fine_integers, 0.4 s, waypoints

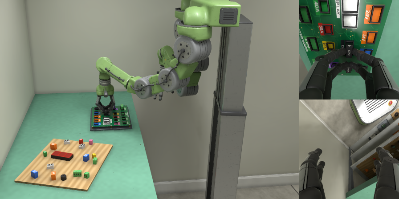R 189 -439 43, 0 0 -100, 50 87 0, 126, tips 18 -74 147, 18 74 147, -18 74 147, -18 -74 147. L 500 -183 45, 2 -10 -99, 98 19 0, 10, tips 18 13 146, 18 -13 146, -18 -6 143, -18 6 144. Base. Camera 182 1585 805, 4 -93 -37, -100 -5 2
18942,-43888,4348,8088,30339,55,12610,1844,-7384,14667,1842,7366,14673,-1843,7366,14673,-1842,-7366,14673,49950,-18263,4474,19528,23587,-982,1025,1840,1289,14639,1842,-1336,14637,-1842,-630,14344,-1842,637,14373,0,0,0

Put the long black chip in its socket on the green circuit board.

18937,-43907,4337,8088,30338,50,12610,1844,-7381,14669,1842,7362,14675,-1842,7362,14675,-1842,-7362,14675,49935,-18197,3901,19539,23575,-978,950,1841,1321,14656,1842,-1372,14649,-1842,-730,14344,-1842,737,14373,-16,39,2
